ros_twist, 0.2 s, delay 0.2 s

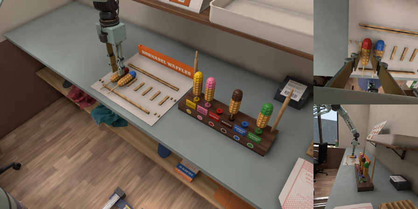R 826 249 846, -12 -8 -99, 0 -100 8, 42. Camera 252 -576 1622, 48 47 -74, 65 -76 -7

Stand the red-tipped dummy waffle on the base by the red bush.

twist: {linear: {x: -0.002, y: -0.005, z: -0.024}, angular: {x: 0.00, y: 0.00, z: 0.00}}
gripper: {position: 0.042}
